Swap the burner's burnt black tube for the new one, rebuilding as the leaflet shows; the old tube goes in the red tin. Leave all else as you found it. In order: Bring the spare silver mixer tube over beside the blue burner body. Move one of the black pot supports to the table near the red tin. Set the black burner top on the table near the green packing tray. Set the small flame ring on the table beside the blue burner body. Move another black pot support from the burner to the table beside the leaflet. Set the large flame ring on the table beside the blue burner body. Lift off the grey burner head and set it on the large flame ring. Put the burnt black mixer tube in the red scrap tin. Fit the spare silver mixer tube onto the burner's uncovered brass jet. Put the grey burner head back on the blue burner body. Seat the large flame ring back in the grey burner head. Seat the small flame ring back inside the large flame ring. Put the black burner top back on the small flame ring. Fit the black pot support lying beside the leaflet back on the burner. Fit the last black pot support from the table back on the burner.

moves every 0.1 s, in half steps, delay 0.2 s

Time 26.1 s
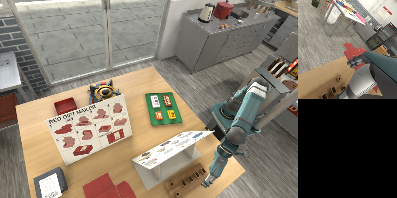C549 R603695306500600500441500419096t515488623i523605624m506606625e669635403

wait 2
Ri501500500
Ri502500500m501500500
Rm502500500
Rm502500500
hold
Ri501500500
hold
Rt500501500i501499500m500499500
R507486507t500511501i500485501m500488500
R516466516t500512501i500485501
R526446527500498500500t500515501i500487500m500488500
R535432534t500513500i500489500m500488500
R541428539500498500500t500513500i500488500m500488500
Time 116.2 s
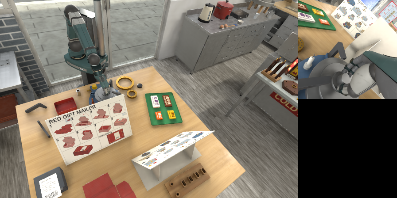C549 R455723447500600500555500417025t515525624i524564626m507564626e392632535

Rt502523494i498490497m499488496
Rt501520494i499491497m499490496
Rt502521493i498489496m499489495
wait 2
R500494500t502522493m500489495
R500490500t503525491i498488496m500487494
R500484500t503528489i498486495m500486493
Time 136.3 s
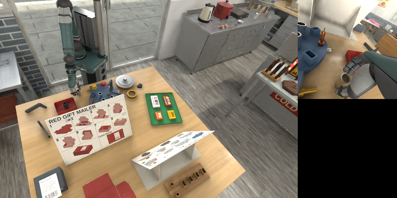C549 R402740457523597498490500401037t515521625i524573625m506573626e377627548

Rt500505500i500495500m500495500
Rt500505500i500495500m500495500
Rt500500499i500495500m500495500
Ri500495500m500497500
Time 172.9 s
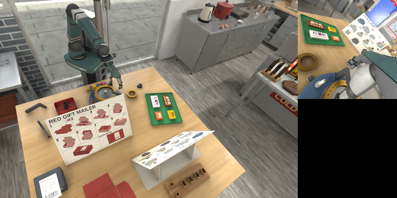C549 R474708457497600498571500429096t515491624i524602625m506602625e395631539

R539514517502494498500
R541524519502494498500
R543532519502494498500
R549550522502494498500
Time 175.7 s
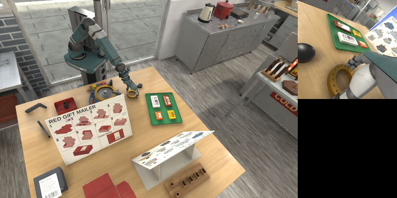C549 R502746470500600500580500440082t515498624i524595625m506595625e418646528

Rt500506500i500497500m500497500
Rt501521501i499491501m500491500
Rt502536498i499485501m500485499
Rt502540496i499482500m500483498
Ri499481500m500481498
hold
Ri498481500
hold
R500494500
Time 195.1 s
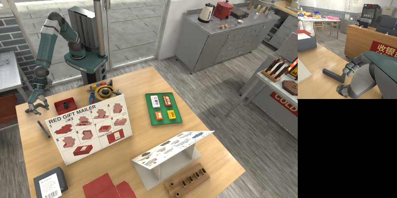C549 R367724396540584462434497425034t515522624i524571626m507571625e370639516

R495556476498502498500
R506548485
R505528493
hold
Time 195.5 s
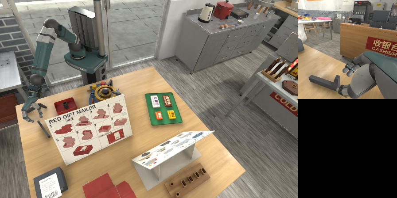C549 R360734388541580456428499431034t515522624i524571626m507571625e367646507

R500500500
hold
R500500500
hold
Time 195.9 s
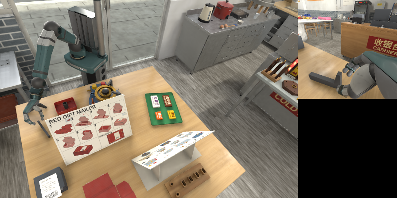C549 R361738387541580456428499430034t515522624i524571626m507571625e367648504

R504506498500500500500
R509518495498498500500
R513526492
R515526490500496500500
R515524488
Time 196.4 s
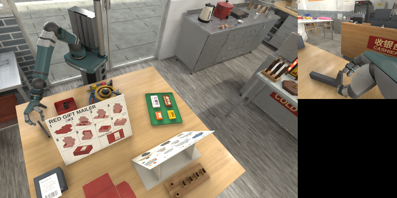C549 R361739387541580456429498430034t515522624i524571626m507571625e368649503

R513522488500498500500
R507518491
hold
hold
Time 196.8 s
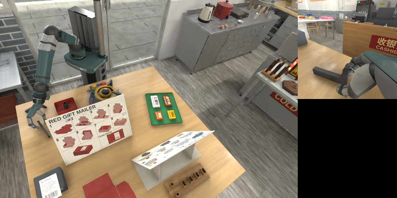C549 R365745384542580457430498429034t515522624i524571626m507571625e368653500

Rt500505500i500493499m500495500
R500500500
Ri500494500m500495500
Rt500504500i500496500m500495500
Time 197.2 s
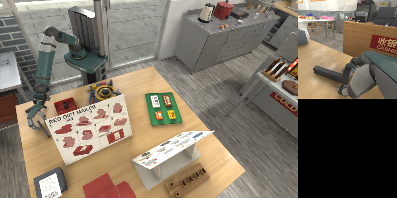C549 R365746384542580457430498428032t515523624i524570626m507570625e368653499

Rt500504500i500496500m500495500
Ri500495500m500495500
Rt500504500i500495500m500495500
Rt500504500i500495500m500495500
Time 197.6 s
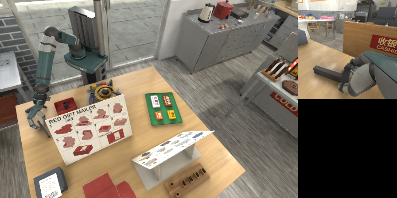C549 R365746384542580457430498428020t515529624i524563625m507564625e368653499

Rt500504500i500501500m500495500
Rt500504500i500502500m500495500
Rt499500500i500499500m500499500
Rt501509497i499493498m499495497
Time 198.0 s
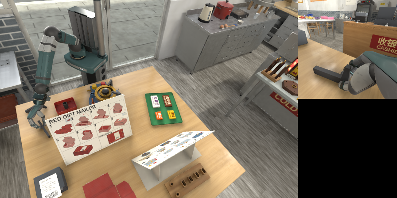C549 R365746384542580457430498428011t515533624i524559626m507558626e368653499

Rt502519493i498488496m499491495
Rt503525490i497487495m499488493
hold
Rt502521492i498489496m499489495
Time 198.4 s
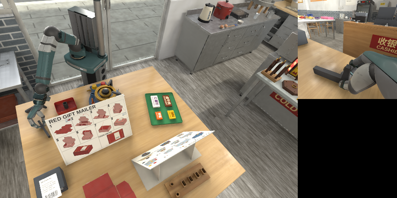C549 R365746384542580457430498428007t515535624i523557625m507556625e368653499

Rt501516494i499492497m499492496
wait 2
R499488490509492509500
R498476482518482518500
R497470478519480522500t502518494i499491497m499491496
R497470478519478520500t502520492i498490496m499490495
R497472478517476520500t503523491i498489496m499489495
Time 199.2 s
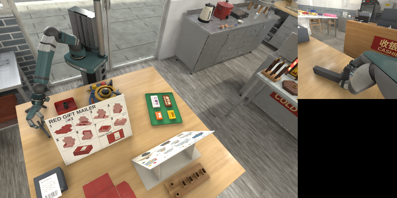C549 R364744382539585465435499424007t515535624i523557625m507557625e368654498

R499476476515476520500t503524490i497488495m499488494
R501478476511474521500
R503480475509474521500
R505482477508474519500
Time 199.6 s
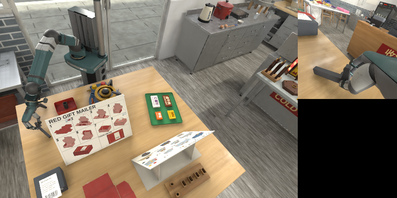C549 R364739378530594482449500414006t515535624i524557625m507556625e368658495

R507482477508472519500
R509484477507472519500
R511484478505472520500
R514486482503472520500
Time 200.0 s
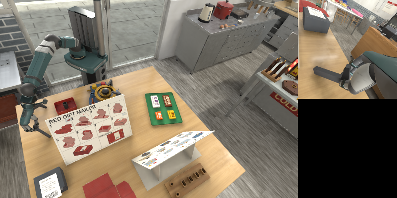C549 R364735373517598494468500405006t515535624i523557625m507556625e369664490

R514486484503472520500
R515488488501472520500
R515488492500472518500
R518486496500472518500
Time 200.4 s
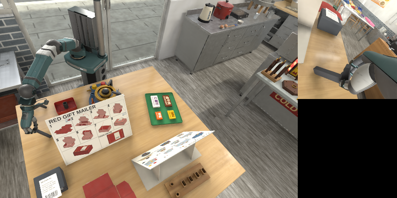C549 R366732369503600499490500401006t515535624i523557625m507556625e370671486

R520488497499470520500
R522490495497470521500
R521490493496472519500
R521492491496472519500
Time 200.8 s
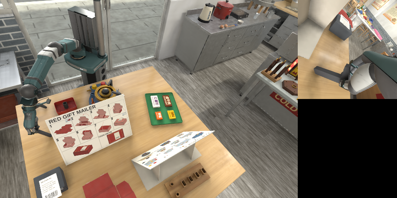C549 R369730368488599498512500401006t516535624i523557625m507556625e372672485

R523490491494472519500
R523490491492472519500
R521486491492474519500
R513468494495484511500
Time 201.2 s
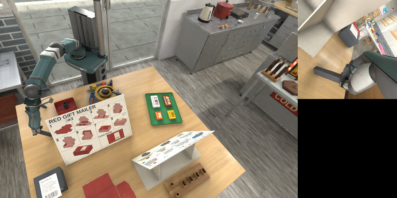C549 R373728365474596491533500406006t516535624i523557625m507556625e374673485

R512452502499492504500
R533448520501488504500
R559454537501482508500
R577464551499476510500
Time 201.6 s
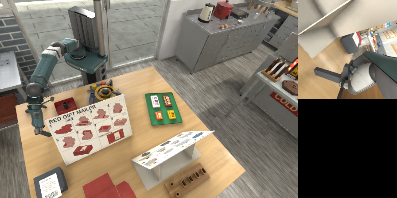C549 R376722364467593483545500411006t516535624i523557625m507556625e376671486

R586472556500472512500
R590476559502470512500
R592480559502470512500t501523490
R590484559502470512500
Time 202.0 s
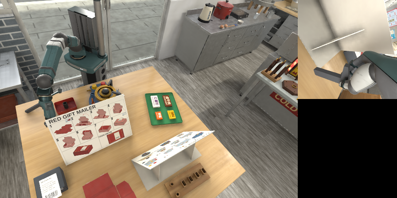C549 R391714374463590477560504420006t516535624i523557625m507556625e381658495

R590486559500468512500
R592488559500468512500
R592486559500468512500
R590488559500468512500
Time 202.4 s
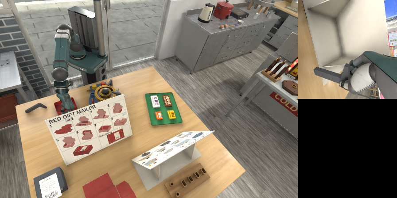C549 R410711386461586467576511436006t515535624i523557625m507556625e387649505

R590488559498468512500
R590492559498466512500
R590494559498466512500
R588496557497468510500i499489496
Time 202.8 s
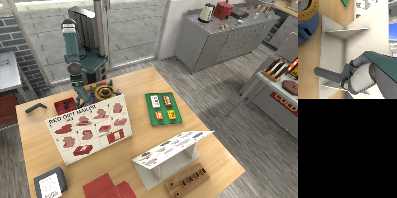C549 R429708398462581456588518456006t515535624i523557625m507556625e393643513

R584500556497470510500
R568504546497474508500
R546508532499482506500
R525504519
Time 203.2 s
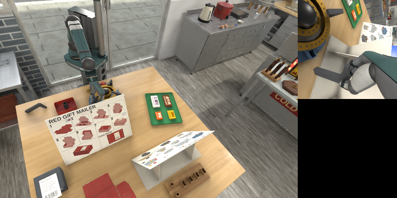C549 R448707410467576445594525478006t516535624i524557625m507556625e397641519

hold
hold
hold
R505510509506500501500
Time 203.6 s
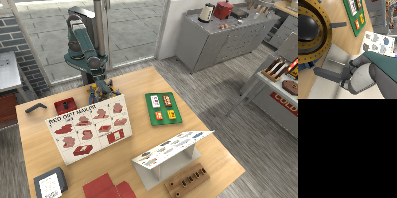C549 R454709414469575442595528485006t516535624i524557625m507556625e399640520

R508522519510500503500
R506522515
R503514508502498502500
R501508504
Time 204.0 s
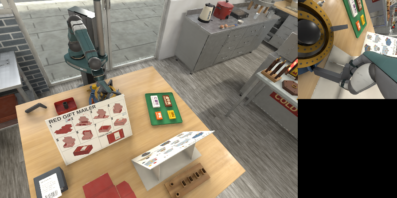C549 R455711416468577445595529486006t516535624i524557625m507556625e400641520

R502508502502500500500
R504506499
R506502499
R506500499
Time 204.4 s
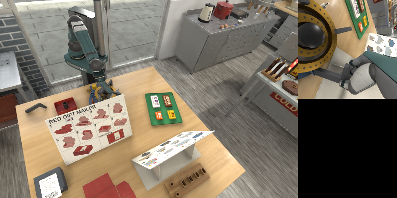C549 R455714417468578446594530487006t516535624i524557625m507556625e400642519

R506500497
hold
R500500502500500498500
R491498511489502491500
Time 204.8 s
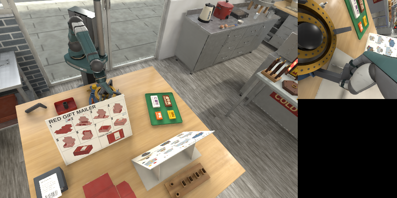C549 R457715417468578446595530487006t516535623i524557625m507556625e401642519

R482498520480504484500
R479498525475504481500
R483502522478504483500
R490502515487502490500
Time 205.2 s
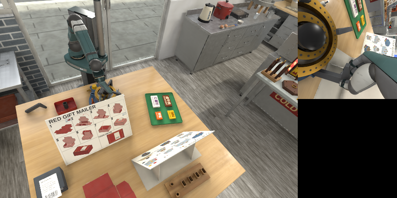C549 R455715418472575440596523484006t516536623i524557625m507557625e398639523

R495500507
hold
hold
R494504513487498494500
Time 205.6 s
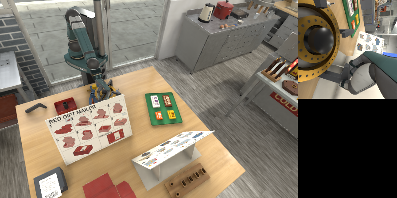C549 R453715421477570433597513480006t515536623i524557625m507557625e395635528

R489508524476498487500
R484510520474500487500
R485514508478500489500
R490516501487500494500
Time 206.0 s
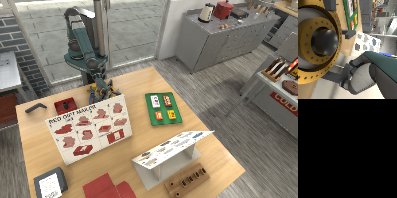C549 R452716423481565426598506480006t515536623i524557625m507557625e393634531

R496514501
R498512500
R498508500
hold
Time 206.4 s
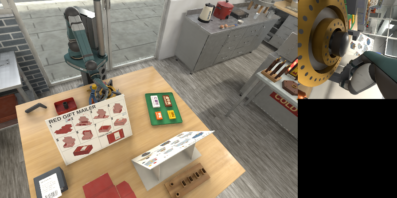C549 R450719424484558420598499480006t515536623i524557625m507557625e393634531

R500500500
hold
hold
Rt501517494i498491497m498490495
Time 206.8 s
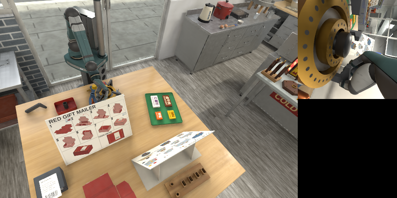C549 R450720424484558420598499480006t515536623i524557625m507557625e394634530

Rt500506498i499497499m499497498
Rt500499500i500501500m500501500
R498500498t500497500i500503500m501503500
Rt500496500i500505500m501505500
Rt500487500i501513500m500515500
Ri500512500m500512500
